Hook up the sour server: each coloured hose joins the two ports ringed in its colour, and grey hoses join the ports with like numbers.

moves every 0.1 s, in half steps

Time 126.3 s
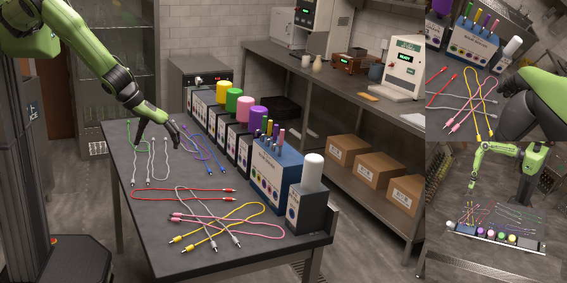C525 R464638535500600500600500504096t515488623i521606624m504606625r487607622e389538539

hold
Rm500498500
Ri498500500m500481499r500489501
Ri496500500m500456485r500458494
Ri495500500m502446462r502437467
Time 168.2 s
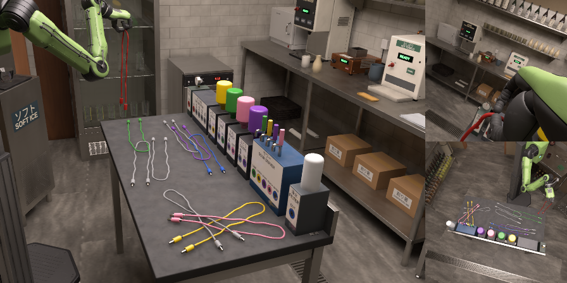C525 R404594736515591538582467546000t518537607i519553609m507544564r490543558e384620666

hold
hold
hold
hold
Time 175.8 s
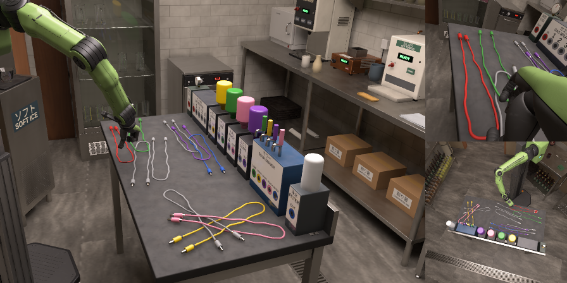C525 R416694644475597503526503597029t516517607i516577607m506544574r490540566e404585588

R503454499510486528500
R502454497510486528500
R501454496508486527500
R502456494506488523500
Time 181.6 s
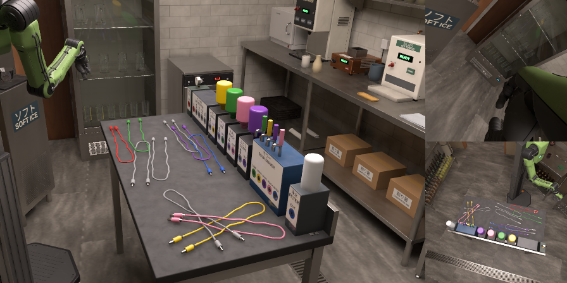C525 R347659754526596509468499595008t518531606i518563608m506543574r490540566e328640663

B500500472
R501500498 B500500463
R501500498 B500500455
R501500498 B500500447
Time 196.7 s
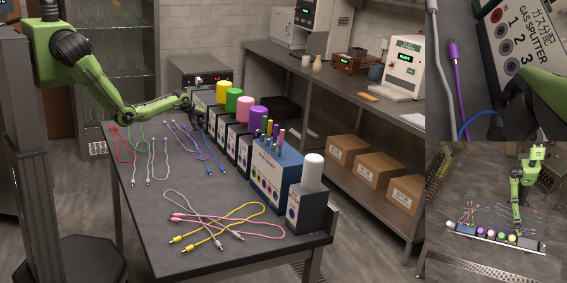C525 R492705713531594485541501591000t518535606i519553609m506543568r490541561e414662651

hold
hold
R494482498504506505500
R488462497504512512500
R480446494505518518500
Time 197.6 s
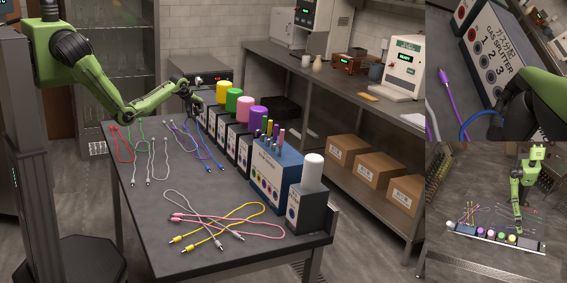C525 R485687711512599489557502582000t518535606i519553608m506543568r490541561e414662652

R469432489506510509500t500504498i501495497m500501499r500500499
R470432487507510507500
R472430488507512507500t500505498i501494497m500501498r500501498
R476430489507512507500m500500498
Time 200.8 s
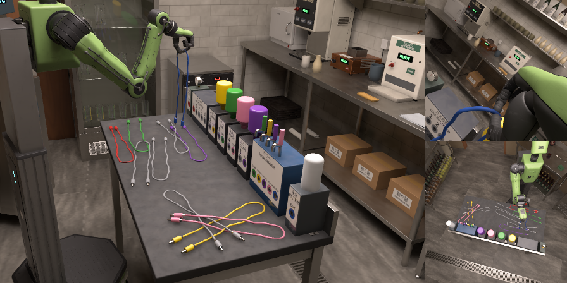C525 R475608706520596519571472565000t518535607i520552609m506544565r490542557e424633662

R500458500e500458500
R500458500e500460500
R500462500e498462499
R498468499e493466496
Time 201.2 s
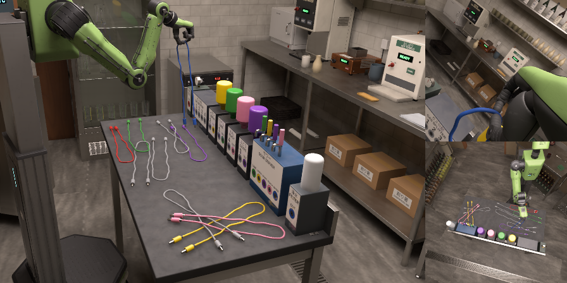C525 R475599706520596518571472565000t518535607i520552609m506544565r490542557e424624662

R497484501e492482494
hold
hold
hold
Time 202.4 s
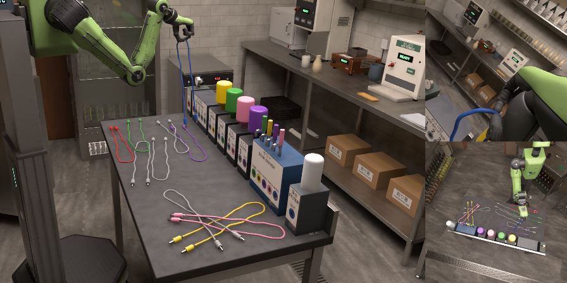C525 R475597706520596519571472565000t518535607i520552609m506544565r490542557e423622661

hold
hold
hold
hold
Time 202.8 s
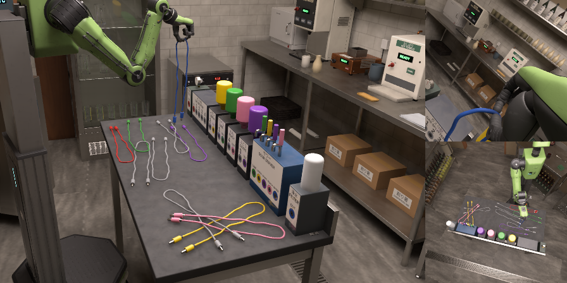C525 R475597706520596519571472565000t518535607i520552609m506544565r490542557e423622661

hold
hold
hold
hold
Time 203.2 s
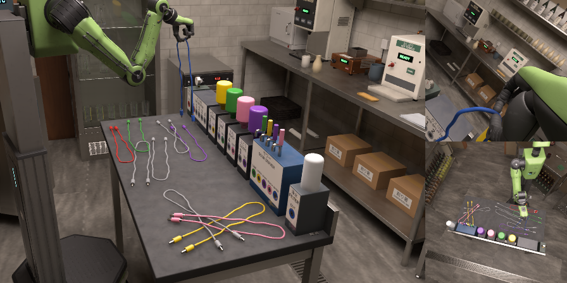C525 R475597706520596519571472565000t518535607i520552609m506544565r490542557e423622661

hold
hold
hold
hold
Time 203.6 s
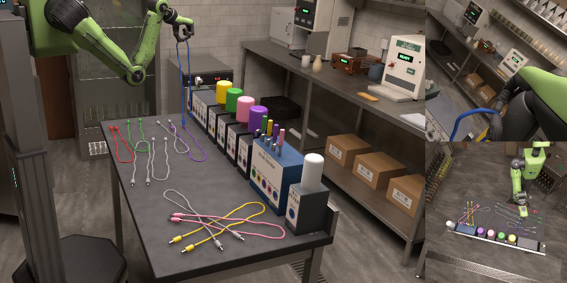C525 R475597706520596519571472565000t518535607i520552609m506544565r490542557e423622661

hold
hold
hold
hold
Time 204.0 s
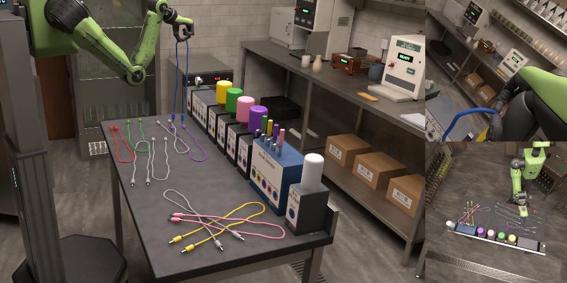C525 R475597706520596519571472565000t518535607i520552609m506544565r490542557e423622661

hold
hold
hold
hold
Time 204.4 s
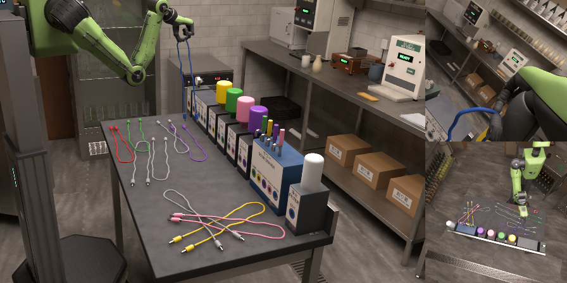C525 R475597706520596519571472565000t518535607i520552609m506544565r490542557e423622661

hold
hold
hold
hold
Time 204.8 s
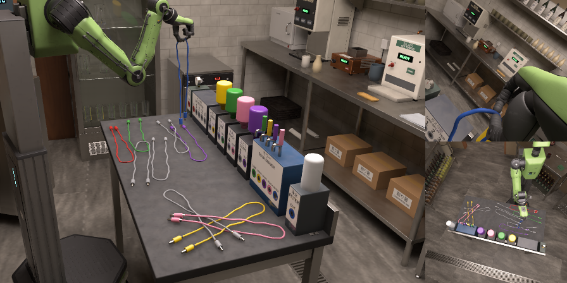C525 R475597706520596519571472565000t518535607i520552609m506544565r490542557e423622661

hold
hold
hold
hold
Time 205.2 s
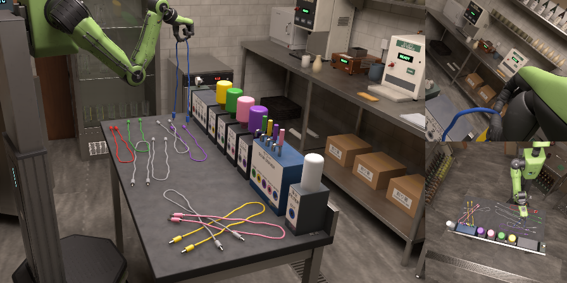C525 R475597706520596519571472565000t518535607i520552609m506544565r490542557e423622661

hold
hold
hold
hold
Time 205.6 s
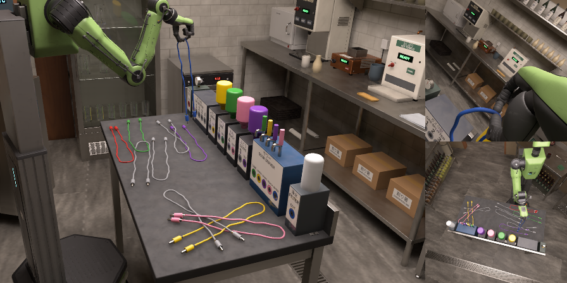C525 R475597706520596519571472565000t518535607i520552609m506544565r490542557e423622661

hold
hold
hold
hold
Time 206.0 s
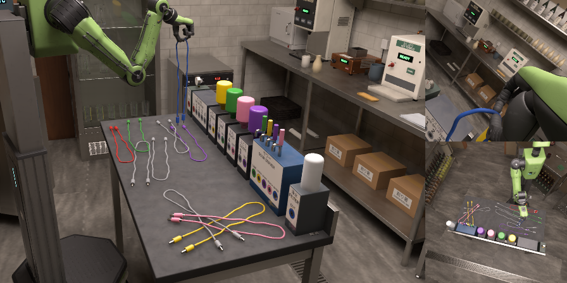C525 R475597706520596519571472565000t518535607i520552609m506544565r490542557e423622661

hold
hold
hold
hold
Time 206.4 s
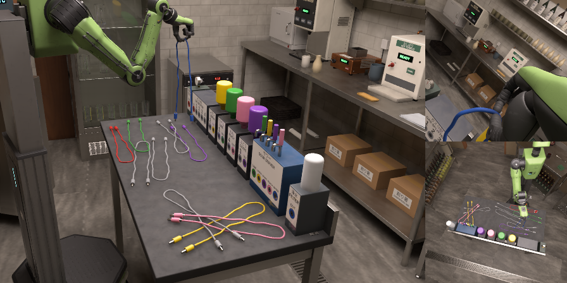C525 R475597706520596519571472565000t518535607i520552609m506544565r490542557e423622661

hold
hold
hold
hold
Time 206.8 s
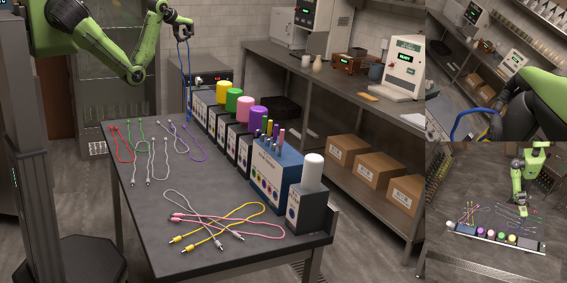C525 R475597706520596519571472565000t518535607i520552609m506544565r490542557e423622661

R501494496501502498500
R501490491504504498500
R503494485502504497500
R505498477501506496500
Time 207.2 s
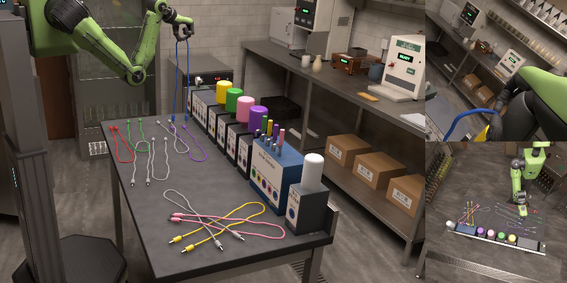C525 R475596704522596519572470563000t518535607i520552609m506544565r490542557e424622660

R507500468502508494500
R508500462502510494500
R510500452500512493500
R512500446498514492500
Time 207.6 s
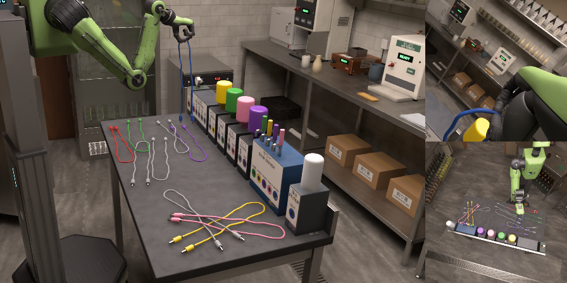C525 R477595697527594519574467558000t518535607i520552609m506544565r490542557e425625653

R515500438498516492500
R518500430497520491500
R520500422495522489500
R524500417492522490500
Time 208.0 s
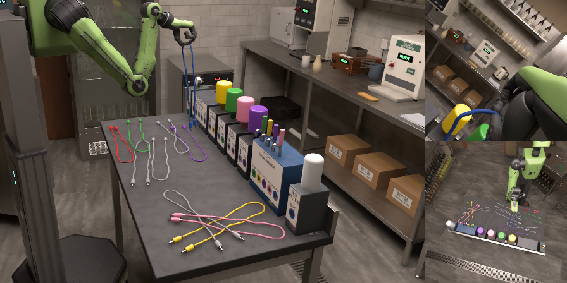C525 R481596680537592512580462547000t518535607i520552609m506544565r490542557e430627639

R528500411488522489500
R530502407483522489500
R531502406481522490500
R531500410481522490500
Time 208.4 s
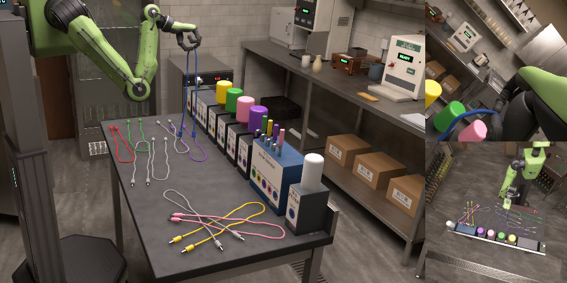C525 R487596662544590497583460539000t518535607i520552609m506544565r490542557e435625618

R527500427487520494500
R520498444498520496500
R516498451502520497500
R517498449502522497500
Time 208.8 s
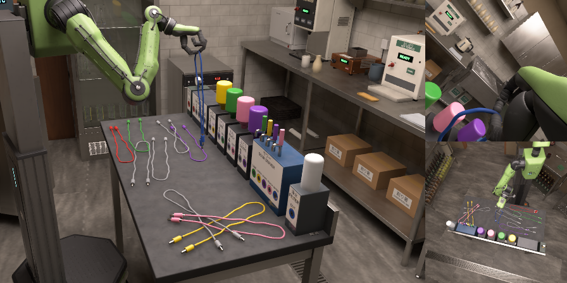C525 R493596646547587484587458526000t518535607i520552609m506544565r490542557e437620602

R525500433499528497500
R535500415498534496500
R542500408497536498500
R544500409497536498500
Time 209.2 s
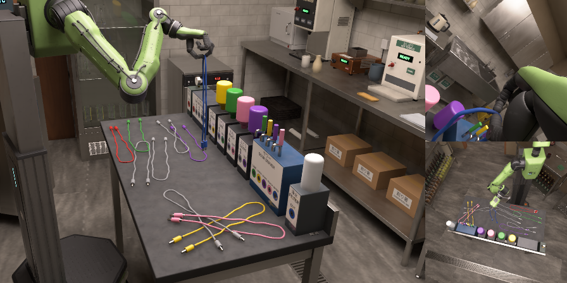C525 R500596628543586472590456505000t518535607i520552609m506544565r490542557e439611585

R545498410497536498500
R545498410496536499500
R545498414497536501500
R542498418500534500500
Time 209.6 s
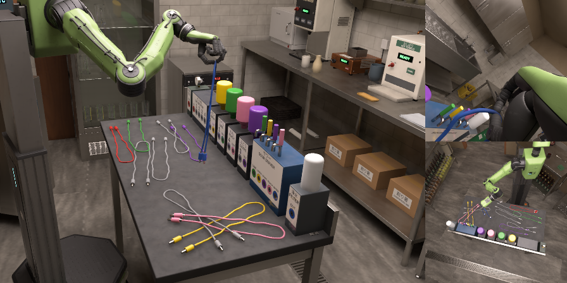C525 R509596608534585460588456482000t518535607i520552609m506544565r490542557e439601575

R540498426502532501500
R537498433504530505500
R534498441504526505500
R530498448504522505500
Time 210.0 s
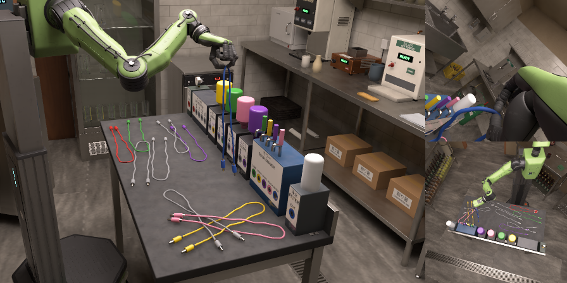C525 R517596594523587456583459463000t518535607i520552609m506544565r490542557e442597574

R525498454504520508500
R521498461506516509500
R515498469504512508500
R514498476504510508500
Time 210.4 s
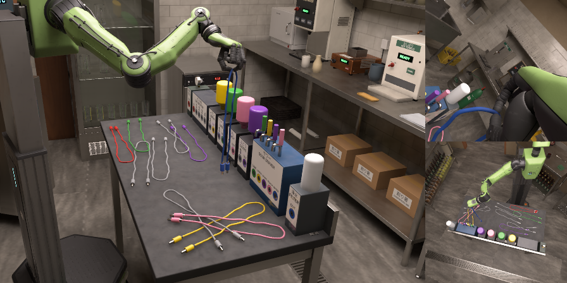C525 R522596584511590458579467449000t518535607i520552609m506544565r490542557e445594577

R508498484503506507500
R506498492501502506500
hold
R500500500
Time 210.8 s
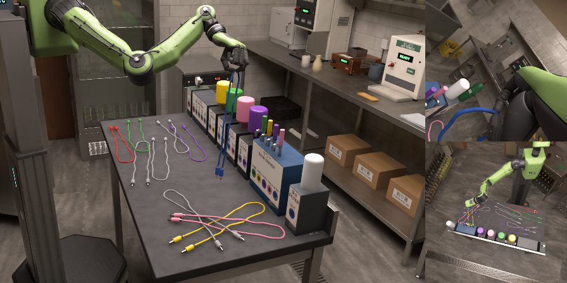C525 R523596581506591459579471446000t518535607i520552609m506544565r490542557e446594579

hold
hold
hold
hold
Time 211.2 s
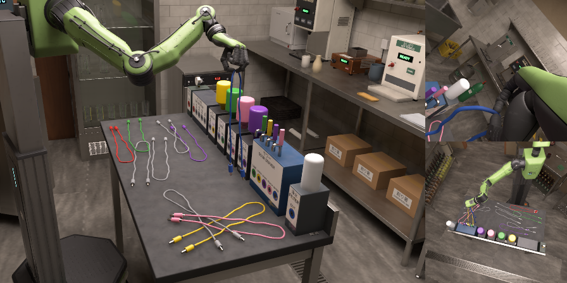C525 R523596581506591459579471447000t518535607i520552609m506544565r490542557e446594578

hold
hold
hold
hold
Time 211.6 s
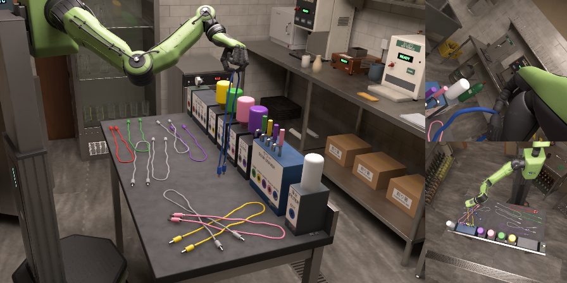C525 R523596581506591459579471447000t518535607i520552609m506544565r490542557e446594578

hold
hold
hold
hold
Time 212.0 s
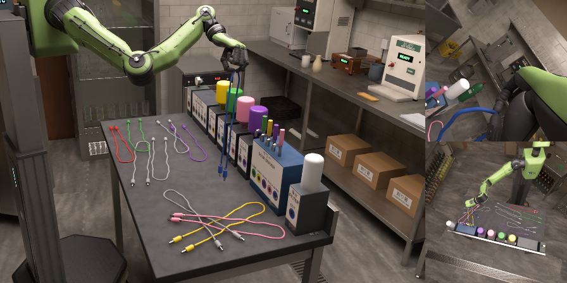C525 R523596581506591459579471447000t518535607i520552609m506544565r490542557e446594578

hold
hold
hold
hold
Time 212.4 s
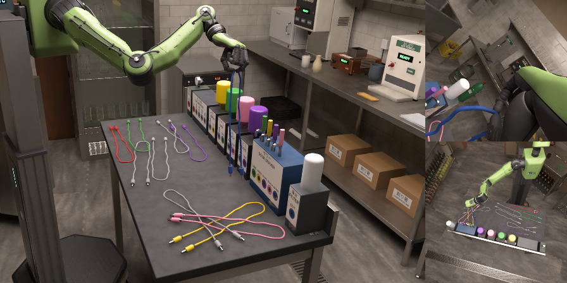C525 R523596581506591459579471447000t518535607i520552609m506544565r490542557e446594578

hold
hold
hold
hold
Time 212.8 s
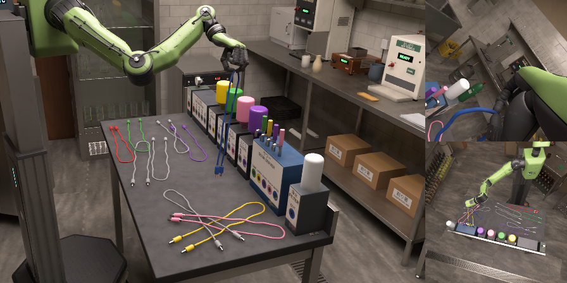C525 R523596581506591459579471447000t518535607i520552609m506544565r490542557e446594578

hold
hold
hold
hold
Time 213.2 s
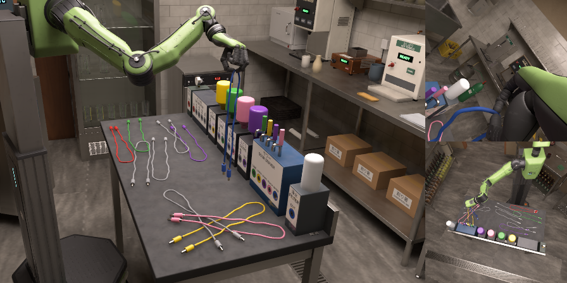C525 R523596581506591459579471447000t518535607i520552609m506544565r490542557e446594578

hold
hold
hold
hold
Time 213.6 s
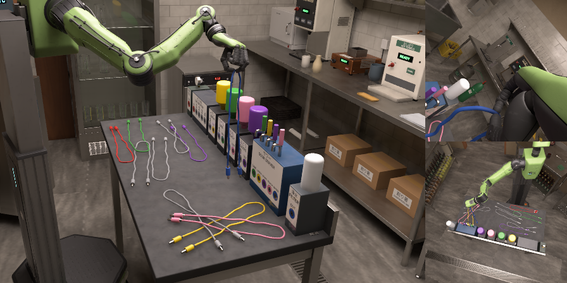C525 R523596581506591459579471447000t518535607i520552609m506544565r490542557e446594578

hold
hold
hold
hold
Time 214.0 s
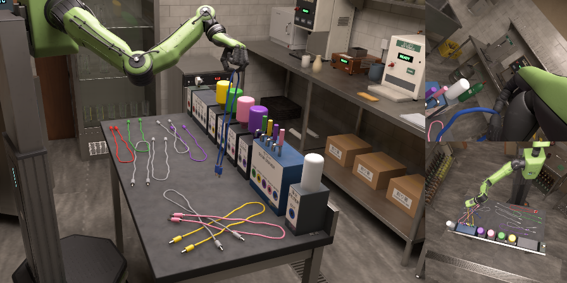C525 R523596581506591459579471447000t518535607i520552609m506544565r490542557e446594578

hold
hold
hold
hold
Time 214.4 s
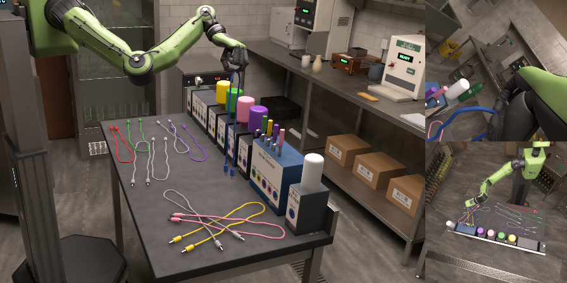C525 R523596581506591459579471447000t518535607i520552609m506544565r490542557e446594578

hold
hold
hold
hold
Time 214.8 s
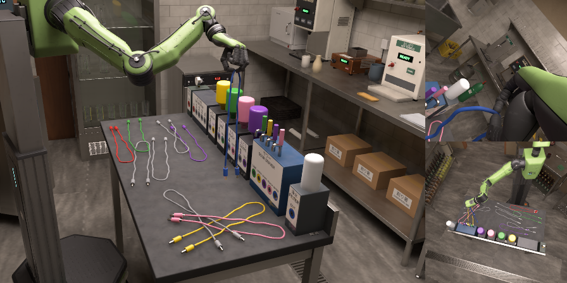C525 R523596581506591459579471447000t518535607i520552609m506544565r490542557e446594578

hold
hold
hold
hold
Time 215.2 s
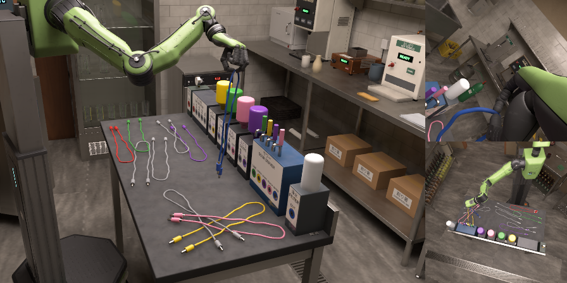C525 R523596581506591459579471447000t518535607i520552609m506544565r490542557e446594578

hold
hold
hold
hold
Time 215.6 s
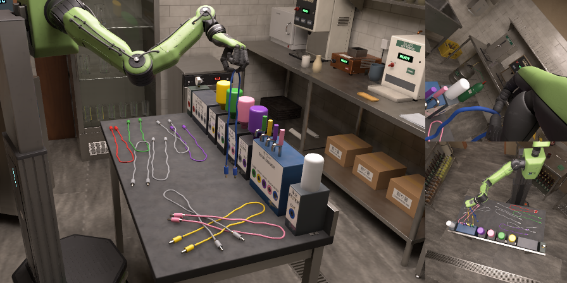C525 R523596581506591459579471447000t518535607i520552609m506544565r490542557e446594578

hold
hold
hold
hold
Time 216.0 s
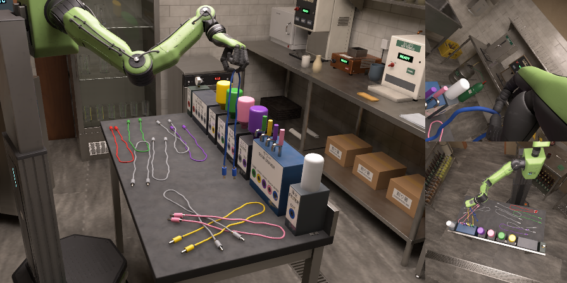C525 R523596581506591459579471447000t518535607i520552609m506544565r490542557e446594578

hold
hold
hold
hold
